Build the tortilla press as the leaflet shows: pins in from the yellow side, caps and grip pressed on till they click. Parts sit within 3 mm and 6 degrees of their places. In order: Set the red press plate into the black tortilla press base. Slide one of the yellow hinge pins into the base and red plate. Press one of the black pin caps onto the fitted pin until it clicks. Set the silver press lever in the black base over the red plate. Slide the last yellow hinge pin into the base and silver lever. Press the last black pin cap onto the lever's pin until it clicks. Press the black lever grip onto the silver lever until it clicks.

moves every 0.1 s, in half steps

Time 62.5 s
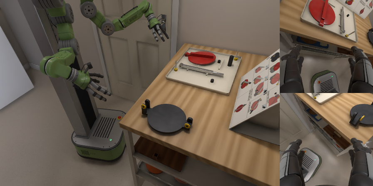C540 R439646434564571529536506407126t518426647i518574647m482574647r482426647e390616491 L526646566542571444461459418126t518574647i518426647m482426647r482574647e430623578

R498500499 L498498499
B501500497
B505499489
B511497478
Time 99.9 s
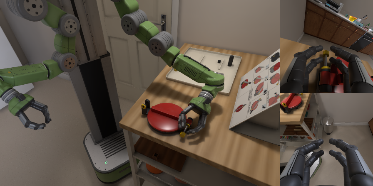C540 R386646380565571473456506410013t518485647i518515647m482515646r482485646e394616454 L533661375439537430421462548018t519517646i518483646m482483647r482517647e514606460

L505480498
L515460495t500503500i500497500m500497500r500503500
L528452511506494496500t500504500i500496500r500504500
L537454537514484488500t500503500m500497500r500503500
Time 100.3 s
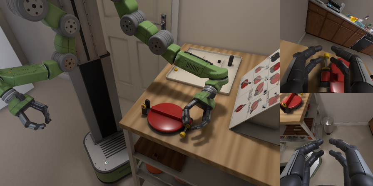C540 R386646379565571473456506410013t518485647i518515647m482515646r482485646e394616454 L538654376443541429418462544023t519520646i518481646m482481647r482520647e514604462

L543470570520474482500
L543488596525470480500
L543498604525468480500
L546502603525466480500
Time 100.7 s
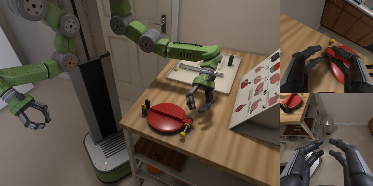C540 R386646380565571473456506410013t518485647i518515647m482515646r482485646e394616454 L548652396468562428406470516025t519520646i518479646m482480647r482520647e502608476

L549504602527466483500
L549502600523468486500
L553504602521468487500
L556504601520470489500
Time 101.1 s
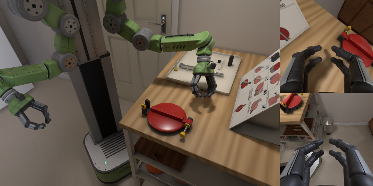C540 R386646380565571473456506410013t518485647i518515647m482515646r482485646e394616454 L561653419493575435403480488025t519520646i518479646m482480647r482520647e493609484

L559504598519470491500
L562504597517470490500e498506516
L561506599515472491500e502508516
Re500500500 L559506598511472494500e505506515
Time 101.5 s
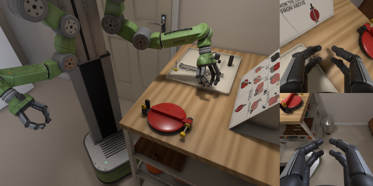C540 R386646380565571473456506410013t518485647i518515647m482515646r482485646e394617454 L574653441511582444407489465025t519520646i518479646m482480647r482520647e492610489

L556504601509472493500
L550504605508472492500
L544504607503472493500
L542506608501472492500
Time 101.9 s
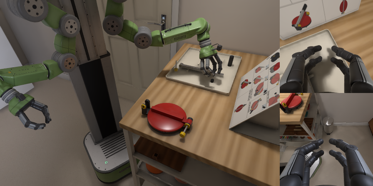C540 R386646380565571473456506410013t518485647i518515647m482515646r482485646e394617454 L586654464527583451416495446025t519520646i518479646m482480647r482520647e492610493

L537506610499470491500
L534506611496470490500
L537508610493472486500
L539508609492472484500
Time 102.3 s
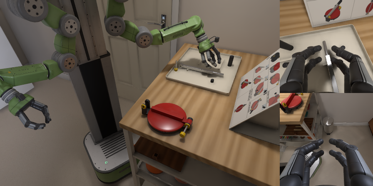C540 R386646380565571473456506410013t518485647i518515647m482515646r482485646e394617454 L595655488544578455430498429025t519520646i518479646m482480647r482520647e492612498

L540508607488474482500
L545506605487474479500
L545506601488474478500
L542506593488478478500
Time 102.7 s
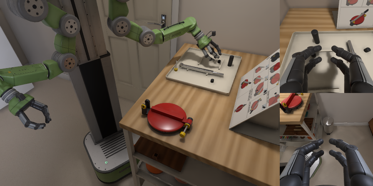C540 R386646380565571473456506410013t518485647i518515647m482515646r482485646e394617454 L605656511563565457444499417025t519520646i518479646m482480647r482520647e495614504

L531504571491484481500
L521502548493488486500
L511502522497492492500
L502500505
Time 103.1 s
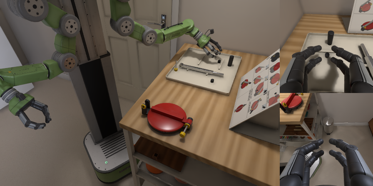C540 R386646380565571473456506410013t518485647i518515647m482515646r482485646e394617454 L609657520571558459451500413025t519520646i518479646m482480647r482520647e498614508

hold
hold
hold
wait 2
L499500497
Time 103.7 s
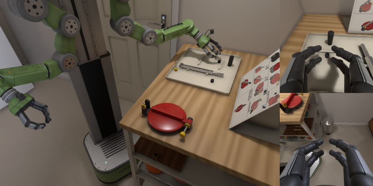C540 R386646380565571473456506410013t518485647i518515647m482515646r482485646e394617454 L609657520571558460451500413025t519520646i518479646m482480647r482520647e497615508

hold
hold
hold
L505508493
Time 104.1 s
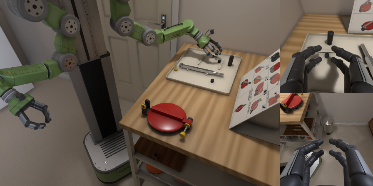C540 R386646380565571473456506410013t518485647i518515647m482515646r482485646e394617454 L610657519571558460451500413025t519520646i518479646m482480647r482520647e497615508

L512520488
L517526485
L519526486
L516524487
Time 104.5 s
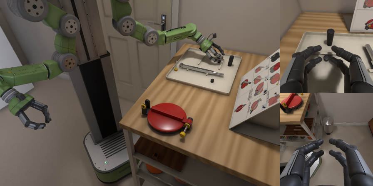C540 R386646380565571473456506410013t518485647i518515647m482515646r482485646e394617454 L614663516571558460451500413025t519520646i518479646m482480647r482520647e500615508

L513518490
L507508494500500500500
hold
hold
Lt500498500i500502500m500503500r500497500
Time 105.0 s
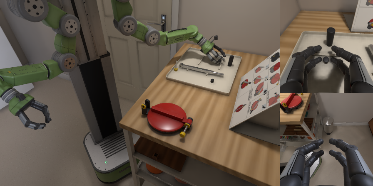C540 R386646380565571473456506410013t518485647i518515647m482515646r482485646e394617454 L615665515571558460451500413025t519520646i518479646m482480647r482520647e502615508

Lt500495500i500505500m500505500r500495500
Lm500505500r500495500
Lt500495500i500505500m500505500r500495500
Lt500495500i500505500m500505500r500495500
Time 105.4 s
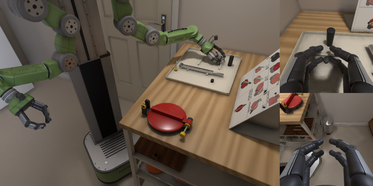C540 R386646380565571473456506410013t518485647i518515647m482515646r482485646e394617454 L615665515571558460451500413014t519514646i518485647m482484647r482516647e502615508

Lt500495500i500505500m500501500r500499500
Lt500495500i500505500r500500499
Lt500495500i500505500m500500499r500500499
Lt500495500i500505500
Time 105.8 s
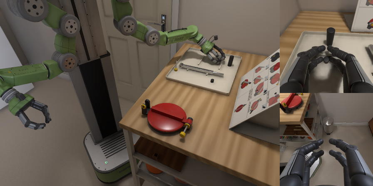C540 R386646380565571473456506410013t518485647i518515647m482515646r482485646e394617454 L615665515571558460451500413001t519508646i518491647m482484647r482516647e502615508

Lt500495500i500505500
Lt500500499i500501499m500502499r500498499
Lt500497498i500506497m500508498r500493498
hold
Lm500507498r500493498
Lt500498499i500503498m500505498r500495498
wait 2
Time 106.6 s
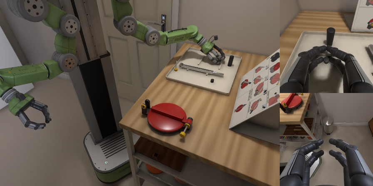C540 R386646380565571473456506410013t518485647i518515647m482515646r482485646e394617454 L615665515571558460451500413000t519506646i518493646m482485646r482515646e502615508

L497486501
L497470501i500504499
L498454499
L498444499
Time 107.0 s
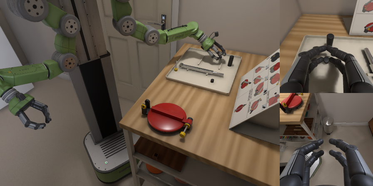C540 R386646380565571473456506410013t518485647i518515647m482515646r482485646e394617454 L615658515571558460451500413000t519506646i518493646m482485646r482515646e501614508

L498450499
L498462499
L498478499
hold
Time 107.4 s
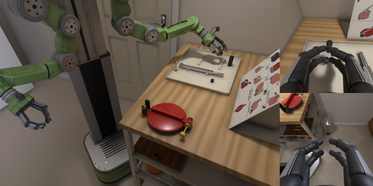C540 R386646380565571473456506410013t518485647i518515647m482515646r482485646e394617454 L615651515571558460451500413000t519506646i518493646m482485646r482515646e501612507

hold
R478498491496492509500t500503500i500497500m500498500r500502500 L492500488512510498500
R453494483492482520500t500505500i500495500m500496500r500504500 L482500471527522498500
R422492470486472533500t500505500i500495500m500496500r500504500 L470498451542536498500
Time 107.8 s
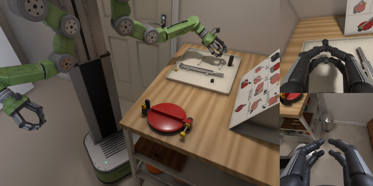C540 R379645377560576475465497407007t518489647i518512647m482513646r482487646e391615451 L613652511567563460441512420000t519506646i518493646m482485646r482515646e500613506

R396490457484462545500t500505500i500495500m500496500r500504500 L462500439553548498500
R378486450480454554500t500505500i500495500m500496500r500504500 L458500433557556498500
R370486444477448560500t500505500i500495500m500496500r500504500 L457502430558562496500
R367492439477442562500i500496500m500495500r500505500 L460502429556566495500
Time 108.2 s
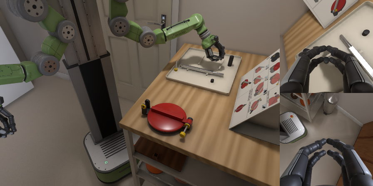C540 R352643366533592479506475403000t518494647i518508647m482508646r482492646e379609437 L604653496552578465416541465000t519506646i518493646m482485646r482515646e497613500

R369496435477438562500m500495500r500505500e456486445 L460504429552568495500
R370498431477438562500t500505498i500494497m500496498r500504498 L458504429548570494500
R374498433478436563500i500492497m500495498r500505498 L456504428546574493500
R390500442483432567500e484504481 L459504427542576492500e494510478
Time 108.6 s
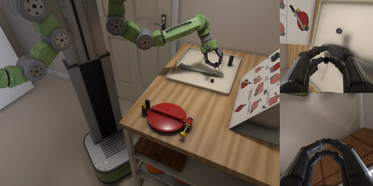C540 R323643351502596473562478425000t518495647i518507647m482506646r482494646e370607425 L594654480539587471417547530000t519506646i518493646m482485646r482515646e494613495

R408500451488428571500t500505498i500492497 L461504426539578490500
R423498455494424573500 L465504427534580490500
R438498455495424574500i500493497 L468504426532582491500
R474502437495426574500t500504498 L468504426529584488500
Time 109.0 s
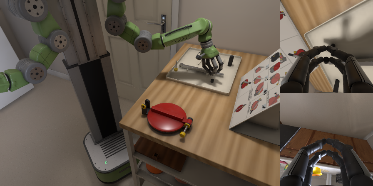C540 R307643340471587461594519472000t518495647i518507647m482506647r482494647e369609424 L586655463530592474457537582000t519506646i518493646m482485646r482515646e493615490

R507502414496426572500m500496498 L464506425523584486500
R529502399496426572500i500494497 L462506424519584486500
R542502394496426572500r500504498 L460504423516586487500
R565504390495434569500 L459504427512586486500
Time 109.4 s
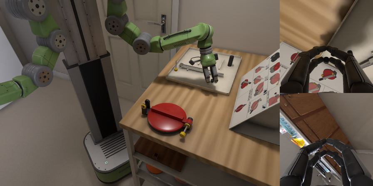C540 R314643317456566439572566521000t518494647i518507647m482506646r482494646e374615423 L577657446522593471521524595000t519506646i518493646m482485646r482515646e492616486

R586504391492442566500t500504498 L455506430508586486500
R600502390488444564500t500503498 L451506430503588486500
R603500393489446563500 L448504431500588485500
R611496405489450558500 L446504437495586485500
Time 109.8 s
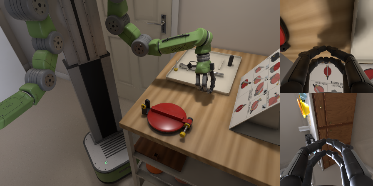C540 R335643292459541419521591536000t518494647i518506647m482506646r482494646e378618419 L566658430510592463577516561000t519506646i518493646m482485646r482515646e491617484

R620488420488452551500i500495498 L445504438493584486500
R632480442486454544500 L447506439490584487500
R639472458486456540500 L452506437485584489500
R643470464487458538500t500503498 L459504438480582490500
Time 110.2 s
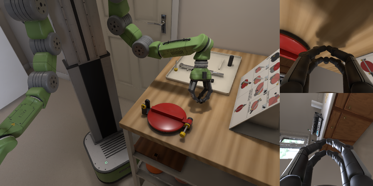C540 R364638279477523405478594528000t518494647i518506647m482506646r482494646e382620416 L554659415492588454600510501000t519506646i518493646m482485646r482515646e492618481

R635472467485462535500 L466502441478576491500
R583482482491476522500 L480502466487546495500
R530496495 L493500491
R504498502498496499500 L497498503498502499500
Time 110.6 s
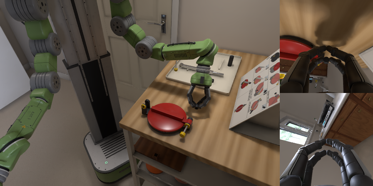C540 R379634275488516402462591519000t518494646i518506647m482506646r482494646e385619414 L551660408481585451596506472000t519506646i518493646m482485646r482515646e496617478

hold
Ri500496497
Ri500496498m500497498
Rr500503498
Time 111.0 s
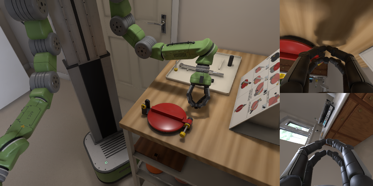C540 R379634275489515402462591518000t518494646i518506646m482507646r482494646e385619414 L550660409481585451596505472000t519506646i518493646m482485646r482515646e496617478

L502500501
Rt500502498 L501500503
hold
Rt500502499
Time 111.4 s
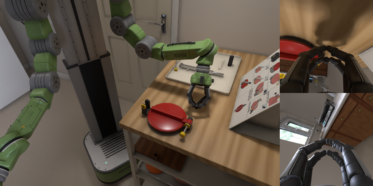C540 R379634275489515402462591518000t518493646i518506646m482506646r482493646e385619414 L551660409481585451596505472000t519506646i518493646m482485646r482515646e496617478

hold
Rt500503499
R531492493497492507500 L494506489496512500500
R585480477493476523500 L481518468486536497500
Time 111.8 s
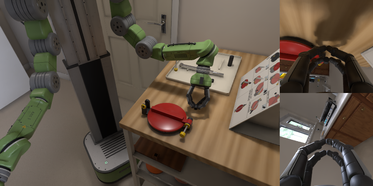C540 R384633274493513401457589515000t518493646i518506646m482506646r482493646e385619413 L549661407477583450594504465000t519506646i518493646m482485646r482515646e497617477

R626472468490464535500e520456463 L479528463484540496500e512502488
R639472473487460538500 L486534477493524497500e512508486
R643478490487460536500e513462475 L495528491498510499500e505506493
R644490512490460535500 L498512499498502499500
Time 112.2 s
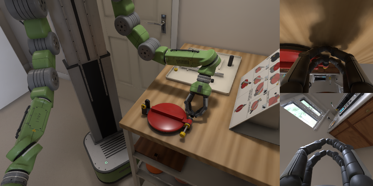C540 R410628269515506401436577495000t518493646i518506646m482506646r482493646e389611407 L547668401470581450586501450000t519506646i518493646m482485646r482515646e500618474

R671492525490450539500
R688494532489446543500 Lm500506498r500494498
R659498533489454537500 Lm500505499r500495499
R641502537491458533500 Lm500506498r500494498
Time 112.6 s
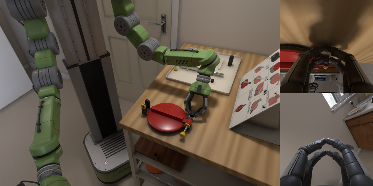C540 R448628276547507412424554464000t518493646i518506646m482506646r482493646e396609404 L547667402471581449587500450000t519506646i518493646m482485647r482515646e500619474

R637506546490458535500 Lt500497499i500505498
R630508558490458535500 Lm500507498r500493498
R628512568490456535500
R625512569490456535500
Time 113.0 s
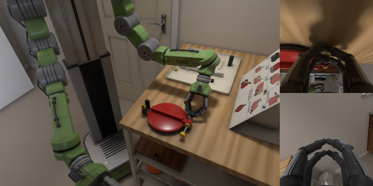C540 R478631289569517429428530437000t518493646i518506646m482506646r482493646e402605402 L547667402471581449587500450000t519506646i518493646m482485647r482515647e500619475

R623516575487456538500 Lt500498499i500503499m500505498r500495498
R617520583486454540500e541450484 Le503502499
R610522591485452541500e542458487
R604522595482450543500e542478493
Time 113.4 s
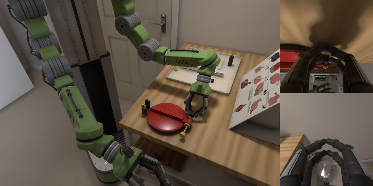C540 R504636308582534453450502414000t518493646i518506646m482506646r482493646e411597401 L547668402471581449587500450000t519506646i518493646m482485647r482515646e500619474

R596530602480446544500e545486495
R587528609476442547500i500497499e546484498 Li500504498m500506498e501492498
R576532616474436552500e553478498 Lt500497499i500505498r500494498
R563532615472432553500e555474497 Lm500507498r500493498
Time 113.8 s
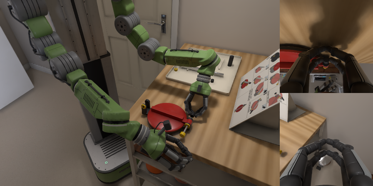C540 R523645333579558481497474404000t518493646i518506646m482506646r482493646e421594401 L547668402471581449587500450000t519506646i518493646m482485647r482515646e500619475

R546534610470430552500i500497498e557480498 Le503498499
R527532598469426550500e555470497
R504528580472426542500e549470492
R482528560478430538500t500502499r500504499e540480488 Lt500498499i500503498m500505498r500495498e503504499
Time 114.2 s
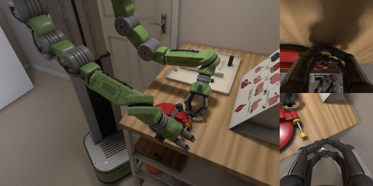C540 R527653353558582503557463427000t518493646i518506646m482506646r482493646e432589401 L547668402471581449587500450000t519506646i518493646m482485647r482515646e500619475

R474532543483438532500
R477540534488452523500 Li500504498m500506498r500494498
R487548527493468517500 Lt500497499i500505499r500493498
R495542517m500496499 L497498501i500505499
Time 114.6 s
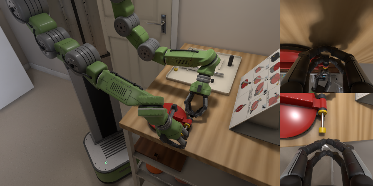C540 R523663360541590512582469452000t518493646i518506646m482507646r482494646e438587400 L547667402471581449587500450000t519506646i518493646m482485647r482515646e499619475

R498528510499496502500 Li500505498
hold
Lt500498499i500503498m500505498r500495498
R495498502
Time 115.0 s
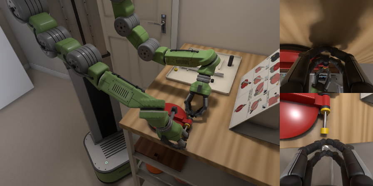C540 R523665361541591512583469453000t518493646i518506646m482507646r482494646e439587400 L547668402471581449587500450000t519506646i518493646m482485647r482515647e499619475

Lt500497499i500504498m500506498r500494498
Li500505498m500507498
hold
R495496502 L496496500
Re498506499 Lt500498499i500503499m500505498r500495498e501498498
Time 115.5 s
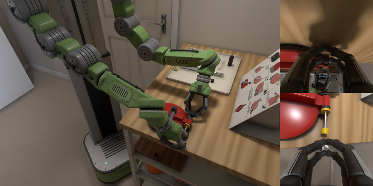C540 R523665361541590512582469453000t518493646i518506646m482507646r482494646e439588400 L547667402471581449587500450000t519506646i518493646m482485647r482515646e499619475

hold
hold
hold
R500502511t500503499e506490500 Le503488499
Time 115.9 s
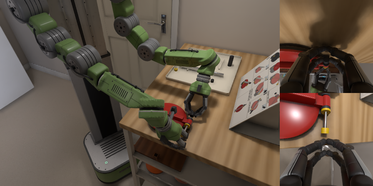C540 R523665361541590512582469452000t518493646i518506646m482507646r482494646e439589400 L547667402471581449587500450000t519506646i518493646m482485647r482515646e499619475

R505504519r500503498 L497500503498502499500
R507502520
R507500520 L497502503
R508496518t500502499 Li500504498m500506498
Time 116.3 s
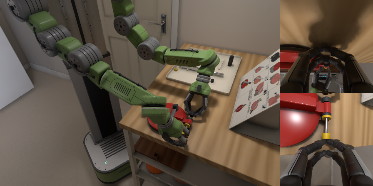C540 R525666365541590512582469453000t518494646i518507646m482506646r482493646e440588402 L547668402470581449586499449000t518506646i518493646m482485647r482515646e499618475

R508496518 Lm500505498
R508496518
R508498518t500515492i500478488m500479488r500521488 L498498499
R508498518t500529481i500461470m500462471r500539471 L495498496
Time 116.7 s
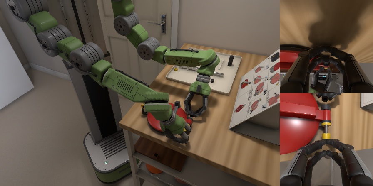C540 R528666369541590512582469453000t518495645i518505645m482505645r482494645e441588404 L547668402470581449586499449000t518506646i518493646m482485646r482515646e499618475

R509496521t500533476i500456462m500457463r500544463 L492498492
R508496518t500528482i500461471m500463472r500537473 L491498490i500504499
R505496513t500522487i500468479m500470480r500530481 L491498490
R501496507t500518490i500473484m500475485r500524486 L491498490i500505498m500506498r500494498
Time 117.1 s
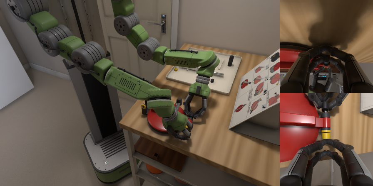C540 R530666372541590512582469453000t518496645i518505645m482505645r482495645e442588405 L545668400470581449586499449000t518506646i518493646m482485646r482515646e499618474

Ri500472484 L492498492i500504498m500505498r500495498
Rt500519490 L493498495
Rr500525485
Rt500520490i500471483 Lm500506498r500494498
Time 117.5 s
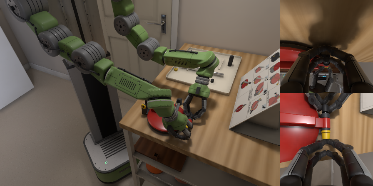C540 R530666372541590512582469453000t518496646i518506646m482505645r482495645e442588406 L545668399470581449586499449000t518506646i518493646m482486646r482515646e499618474

Lt500497499i500505498r500493498
hold
Lt500501500i500500499m500503499r500496499
Lt500509501i500492501m500498500r500501500
Lt500514500i500487501m500494500r500505500
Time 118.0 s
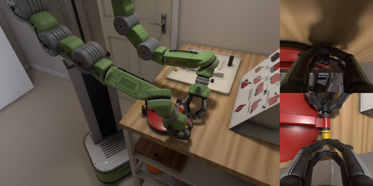C540 R530666372541590512582469453000t518496646i518506646m482505645r482495645e442588406 L545668399470581449586499449001t518508646i518491646m482485646r482516646e499618474

Lt500514500i500488501m500493500r500505500
Lt500510500i500491500
Rt500521487i500468480m500472483r500528483 Lt500503500i500494500m500496501
Rt500525484i500463475m500467478r500533478 L497500501i500495500m500496501
